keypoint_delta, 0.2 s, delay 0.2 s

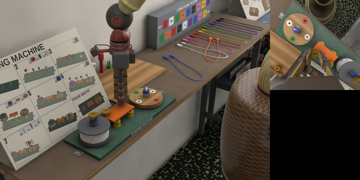R -48 688 1134, 0 100 -1, 7 -1 -100, 27. Base. Camera 761, 0 51 86, 100 0 0

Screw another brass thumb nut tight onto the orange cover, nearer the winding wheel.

R501502501500499517502500487 B500500500
